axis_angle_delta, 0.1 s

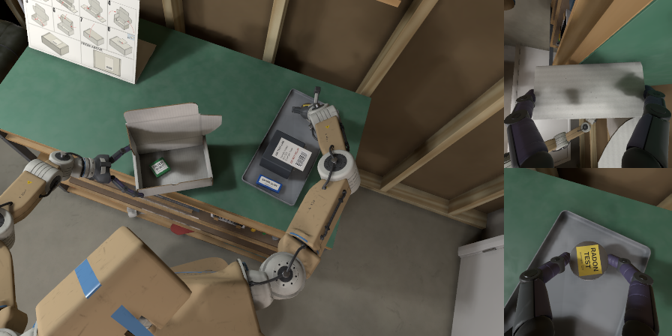R 570 -617 47, 54 -20 -82, -34 -94 0, 53, tips 0 -34 146, 0 36 146. L 486 2 42, -7 -84 -53, 100 -8 0, 126, tips 0 85 138, 0 -83 140. Base. Camera -7 -122 1230, 32 -18 -93, -28 -96 9

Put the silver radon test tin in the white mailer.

right position: -1.3 3.3 3.0; rotation: 0.02 0.02 1.00 5.0; gripper: 3.8; thumb: 0.0 2.3 -0.6; index: 0.0 -3.4 -1.0
left position: 0.0 0.0 -0.1; rotation: -0.13 -0.96 0.26 0.1; thumb: 0.0 -2.1 0.8; index: 0.0 3.4 1.0
